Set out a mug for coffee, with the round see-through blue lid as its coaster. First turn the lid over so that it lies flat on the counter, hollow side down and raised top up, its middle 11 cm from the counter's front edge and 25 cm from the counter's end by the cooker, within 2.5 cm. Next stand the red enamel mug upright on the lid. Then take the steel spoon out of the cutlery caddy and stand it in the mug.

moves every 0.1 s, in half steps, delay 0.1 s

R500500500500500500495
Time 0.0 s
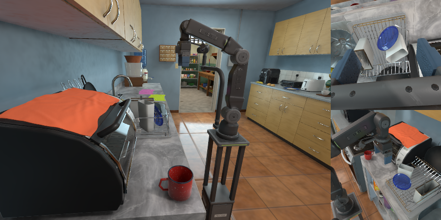C519 R523515473500600500509500400094

R496510496502504504500
R489524489507508509487
R479538483511514515500
R471550476515520519491
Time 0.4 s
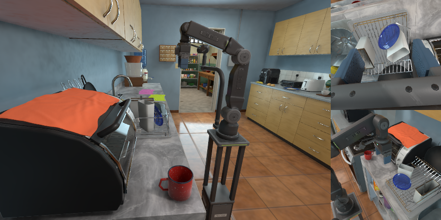C519 R522518472496600504505504400081

R470556474517522523500
R470558474519522523492
R470556474519524523500
R470556472517524523492
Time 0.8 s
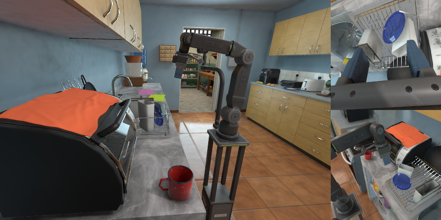C519 R515530467482597518487516402065

R470558472517522523500
R470558474517522523492
R470558474517522523500
R472556474517522523492
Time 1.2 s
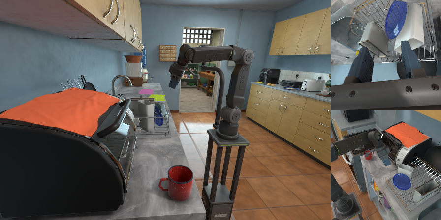C519 R509542461471590534468524408049

R472556474517524523500
R471554476517524523491
R473552478517522523500
R477550480515518521495
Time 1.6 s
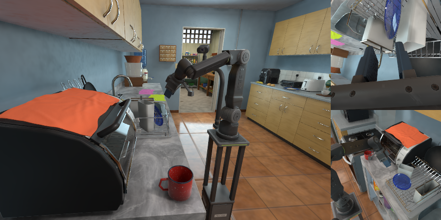C519 R503553456464579550449528419032

R477550486515518519500
R476550492515520519500
R476554504515520519500
R475560518515520521500
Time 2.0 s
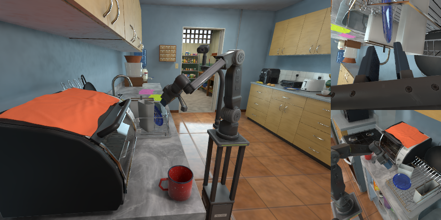C519 R498564453461567564435529430027

R478560529513518519500
R482550531511516517500
R490532523507510510500
hold
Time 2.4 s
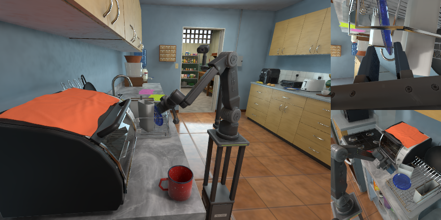C519 R494575459462556574423525441027

R500502502
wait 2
R493508512
R486516525
R484522531
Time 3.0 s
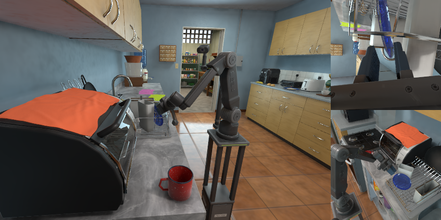C519 R493576460462555574423525442027

R486520529500500502500
R489516521
R493510514
R496506506
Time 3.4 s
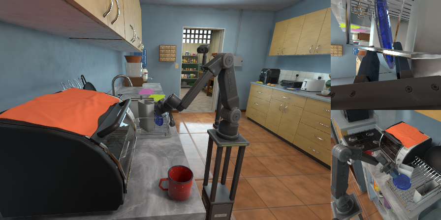C519 R490580466462555574422525442027

hold
R500500500
R500500500500500500473
hold
R500500500
hold
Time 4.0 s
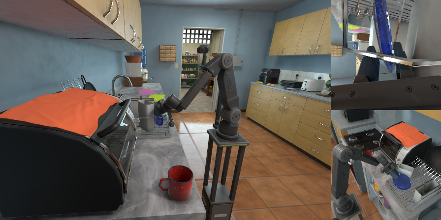C519 R489581467462555574422524442027

hold
hold
hold
hold
R502480500
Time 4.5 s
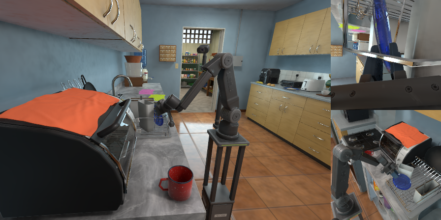C519 R489581467462555574422524442015

R504458502
R506432502502496498500
R510414501504494498500
R516402497508490499500
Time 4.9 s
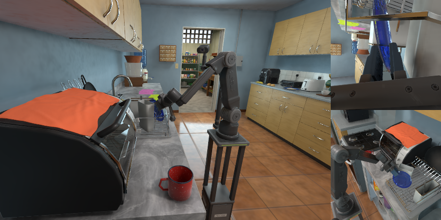C519 R490571467461554574424526441015

R521402491512488497500
R521416479516482495500
R524434469518478495500
R525452462518476495500
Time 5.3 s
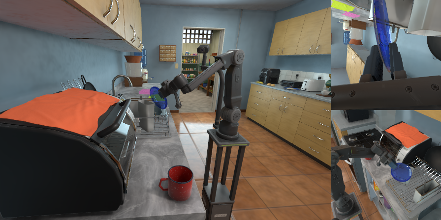C519 R495552464454549574431533435015

R527464456520474493500
R525472448522472493500
R526478446524472494500
R524486443524472494500
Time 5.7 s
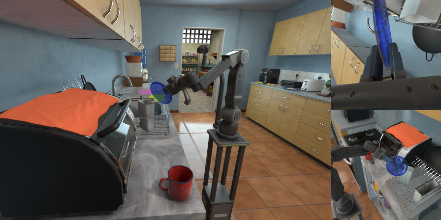C519 R500545454442540571446546430015

R524494443522470493500
R520502445523470491500
R517508449523472491500
R515514449522474493500
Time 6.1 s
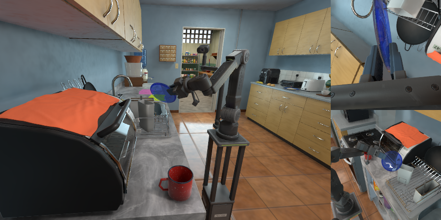C519 R505544443430532563464561429015

R513518451520474493500
R511522449520472493500
R511526449520472493500
R511532447522472493500
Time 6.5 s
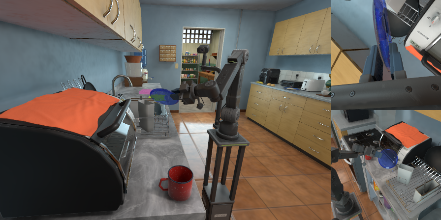C519 R508548432419527553481573434015

R512536445522470493500
R509538447523470491500
R507538448523472491500
R507540452522474493500
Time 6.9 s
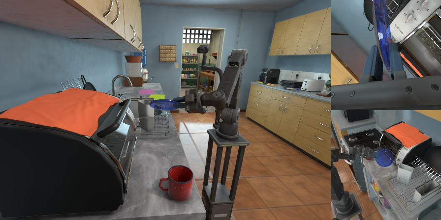C519 R510556421411524539498584445015

R507542454520472493500
R505546454520472493500
R503550454522472493500
R503558456522472493500
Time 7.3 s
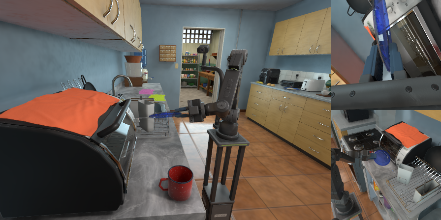C519 R511565411406523525512591460015

R501562456523470491500
R499568460523470491500
R496574464524470494500
R494578464524470494500
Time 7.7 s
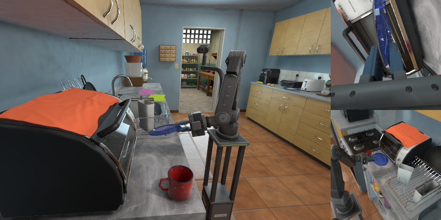C519 R511578402404525508523595479015

R494576464523470491500
R494566472518474493500
R497552478514480495500
R499528488508490497500
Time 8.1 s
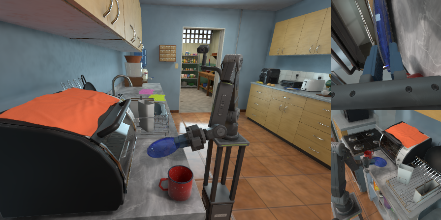C519 R510593395405530494530595500015

hold
R500500500
hold
R500500500
R500508500
R502526500
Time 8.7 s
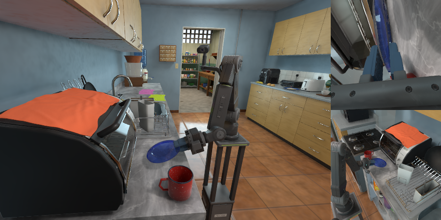C519 R510596394405531492531595503015

R502534500
R502528500500498500500
R500516500500498500539
hold
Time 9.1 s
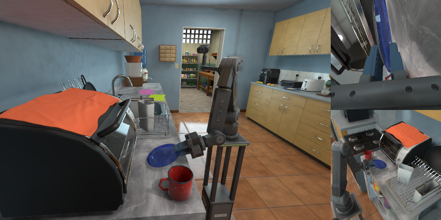C519 R510601394405531491531595503015

hold
hold
hold
hold
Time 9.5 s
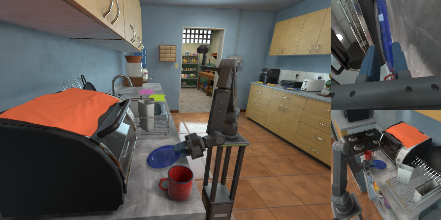C519 R510602394405531491531595503028

hold
hold
hold
hold
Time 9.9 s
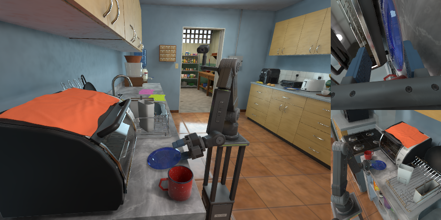C519 R510602394405531491531595503054

R498504500501500492500
R496510500502500476500
R494512500504500466500
R494512500504500462500
R500512500503500460500
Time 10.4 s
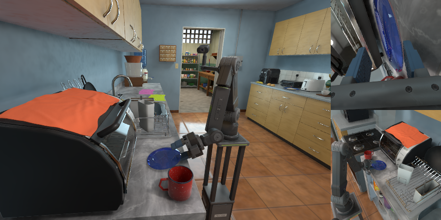C519 R510604394411544492544590504054

R510510501503500460500
R518508501504500462500
R522508501504500466500
R524506502502500472500
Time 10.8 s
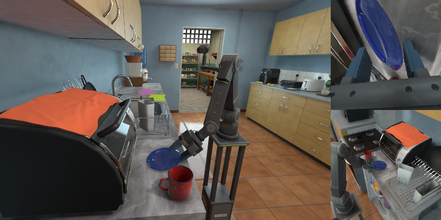C519 R511606395427567493567574506054

R524502502501500480500
R518502501501500488500
R510502501
hold
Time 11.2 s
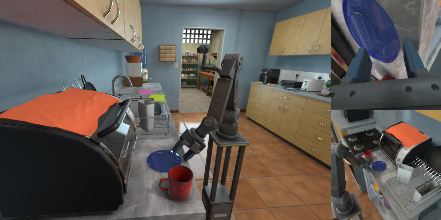C519 R516607395438578494578562507054

hold
hold
R500486496494506496500
R501472492489512491500
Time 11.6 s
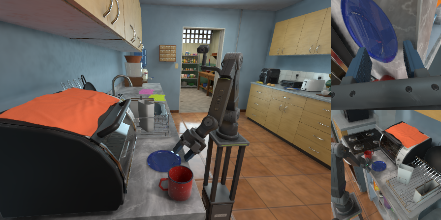C519 R516607395438579494578562507054

R499460488485518487500
R501456484481522485503
R502456474479524483500
R500462466479524483513
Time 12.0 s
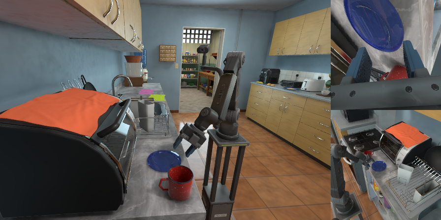C519 R516598392445583492584554488054

R501470460479522483500
R501476456481522485523
R499478448481524485500
R498480444479524483516
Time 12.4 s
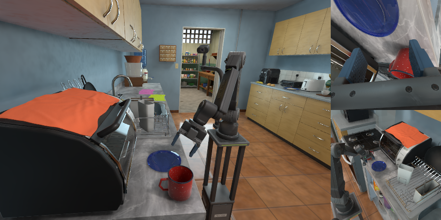C519 R516592383454588488586540467076

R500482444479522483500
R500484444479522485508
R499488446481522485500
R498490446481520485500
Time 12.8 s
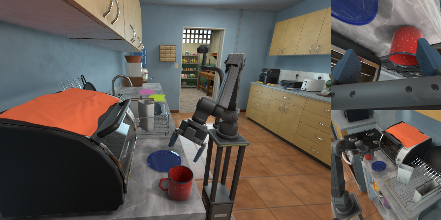C519 R516588371462591481582524448094

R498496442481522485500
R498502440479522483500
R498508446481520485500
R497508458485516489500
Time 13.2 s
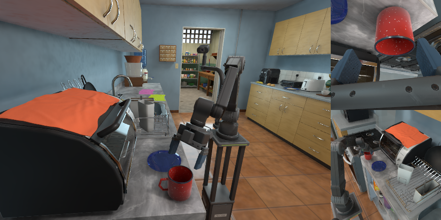C519 R516588359470592474575506434094

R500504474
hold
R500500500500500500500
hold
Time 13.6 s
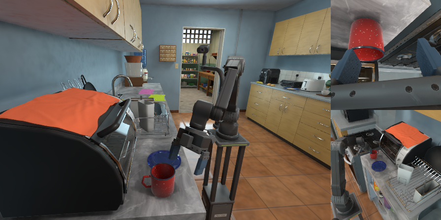C519 R515589355471591471571500430094

hold
R500500500
R496500500
R476496504
R453492511
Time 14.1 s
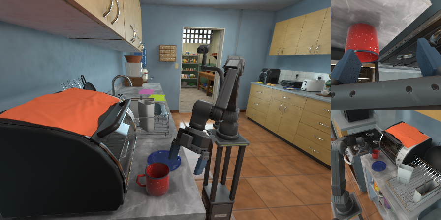C519 R515589355471591471571500430094

R441492514
R439498512
R439506512
R443510512
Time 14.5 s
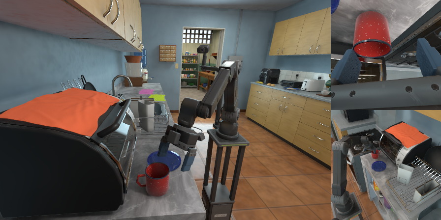C519 R504588357471591471571500430094

R463506508
R486502503
hold
hold
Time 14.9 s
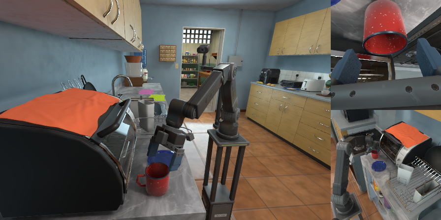C519 R496589359471591471571500430094

hold
R492520493
R485540487
R481558483
R481558483
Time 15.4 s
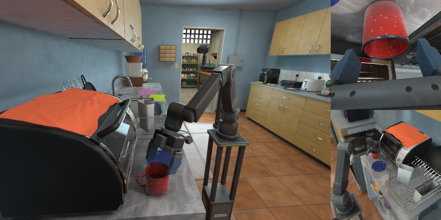C519 R495593358471591471571500430094

R485546487
R491526491
R496510496
hold
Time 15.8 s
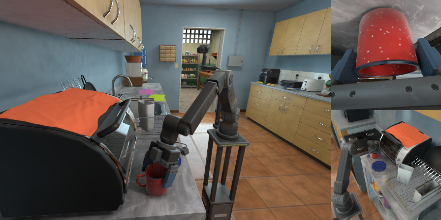C519 R492602355471591471571500430094

hold
R500500500500500500460
R500500500500500500460
R500500500500500500460
hold
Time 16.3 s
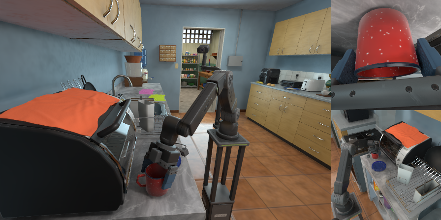C519 R491603355471591471571500430089

R500500500500500500460
R500500500500500500490
R500500500500500500490
R500500500500500500490
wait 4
R502482502500502500500
R502462506500506500500
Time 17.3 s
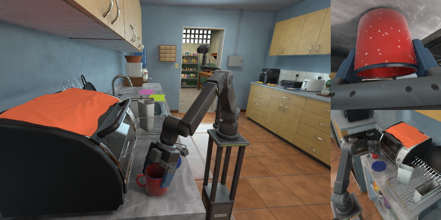C519 R491603355471591471571500430079

R503448516500510500500
R504448532500514500500
R506464557500520500500
R509482579500524500500
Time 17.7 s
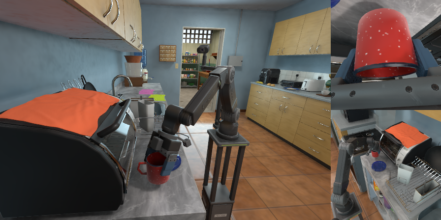C519 R492593360469591474565500424079

R512496591500528500500
R514498595500530500500
R514502593500530500500
R512504589500528500500
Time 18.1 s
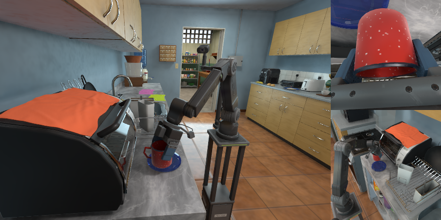C519 R495592379464591480548500412079

R511510575500522498500
R508510559500516498500
R506508534
hold
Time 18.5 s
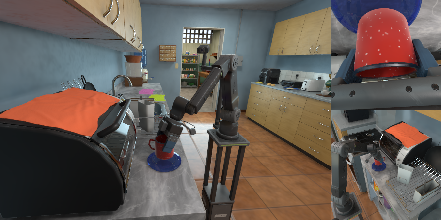C519 R497594393462591485535499406079

hold
hold
R500512498
R500526500
R500526500
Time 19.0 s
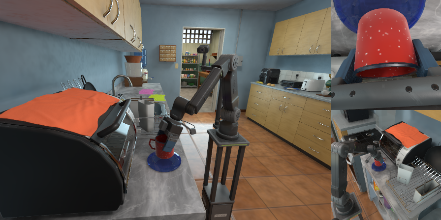C519 R497595393462591485535500406079

R500516500500500500515
R500508500
hold
hold
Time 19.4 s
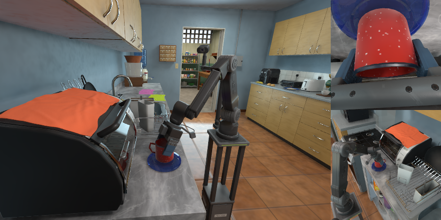C519 R497599394462591486535500406079

hold
hold
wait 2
R508478503
R516452505
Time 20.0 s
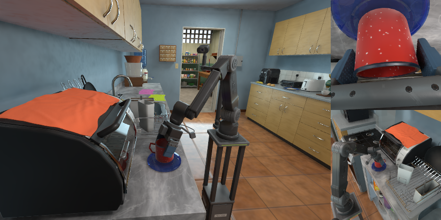C519 R497599394462591486535500406094

R522428507
R525416512500500500497
R521414523502502502500
R512422539502504502487
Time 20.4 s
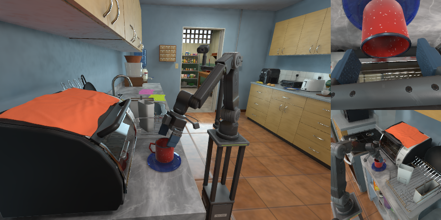C519 R501585395462591486535500406094

R496436560504506500500
R483444579506508500477
R476452591508510503500
R472454594508512505485
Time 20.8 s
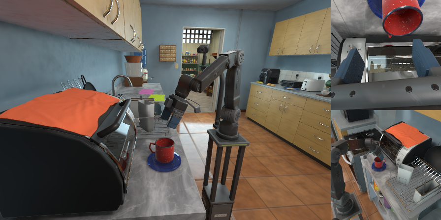C519 R501571407461591489531502405077

R470458596508510505500
R470460598508510503489
R465464600506510502500
R463470600506510502494
